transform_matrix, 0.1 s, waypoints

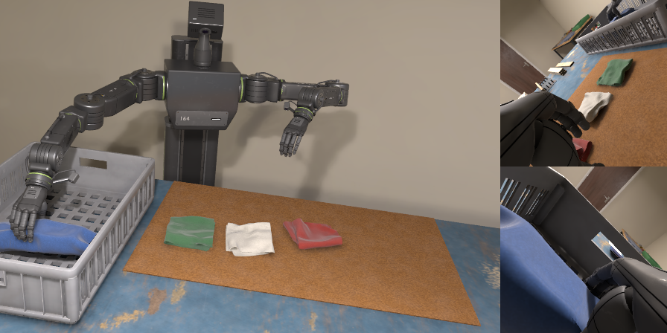R 731 -505 76, 21 -6 -98, 94 -25 21, 57, tips 16 -1 105, 17 69 106, 3 68 106, -10 68 102, -23 63 91. L 445 232 178, 13 -11 -99, -75 63 -17, 40, tips 13 -13 104, 18 -66 105, 3 -65 105, -11 -66 102, -23 -68 92. Base. Camera 1890 -299 807, -88 25 -41, 23 97 10
right matrix: 0.260 0.943 0.207 0.731 0.966 -0.254 -0.057 -0.505 -0.002 0.215 -0.977 0.076; gripper: 0.057; thumb: 0.016 -0.001 0.105; index: 0.017 0.069 0.106; middle: 0.003 0.068 0.106; ring: -0.010 0.068 0.102; little: -0.023 0.063 0.091
left matrix: -0.644 -0.754 0.127 0.445 -0.765 0.634 -0.114 0.232 0.005 -0.171 -0.985 0.178; gripper: 0.040; thumb: 0.013 -0.013 0.104; index: 0.018 -0.066 0.105; middle: 0.003 -0.065 0.105; ring: -0.011 -0.066 0.102; little: -0.023 -0.068 0.092
base: 0.000 0.000 0.000

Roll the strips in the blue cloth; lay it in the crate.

right matrix: 0.259 0.949 0.177 0.719 0.966 -0.254 -0.050 -0.502 -0.003 0.184 -0.983 0.060; gripper: 0.044; thumb: 0.014 0.034 0.102; index: 0.017 0.051 0.102; middle: 0.003 0.057 0.104; ring: -0.010 0.064 0.102
left matrix: -0.644 -0.754 0.128 0.444 -0.765 0.634 -0.115 0.232 0.006 -0.172 -0.985 0.178; index: 0.018 -0.065 0.106; middle: 0.003 -0.066 0.105; ring: -0.010 -0.067 0.102
